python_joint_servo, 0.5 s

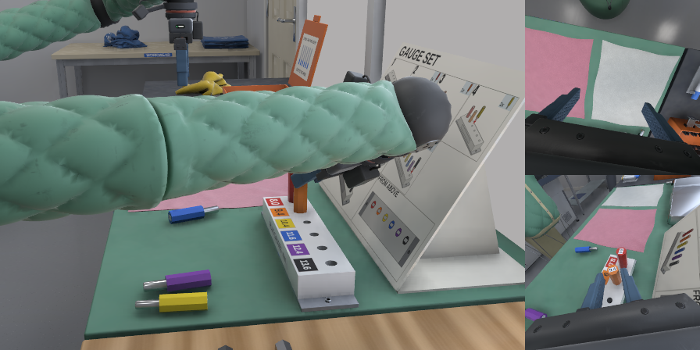R joints 94 46 -95 76 -32 92 -94, 836 -250 99, -46 68 -57, 83 55 0, 29. L joints 107 54 -89 119 106 -98 66, 643 221 180, 0 0 -100, 0 100 0, 110. Torso joints 462. Base. Camera 692 -1043 362, 9 95 -31, 100 -10 0
right.servo_j([1.644, 0.808, -1.662, 1.332, -0.559, 1.607, -1.633])
right.gripper.move(0.029)
left.servo_j([1.874, 0.943, -1.557, 2.082, 1.847, -1.705, 1.159])
left.gripper.move(0.110)
torso.move(0.462)
base.move(0.000, 0.000, 0.000)

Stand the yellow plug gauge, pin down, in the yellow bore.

right.servo_j([1.695, 0.838, -1.678, 1.347, -0.633, 1.799, -1.773])
left.servo_j([1.875, 0.943, -1.557, 2.082, 1.848, -1.706, 1.159])
torso.move(0.461)
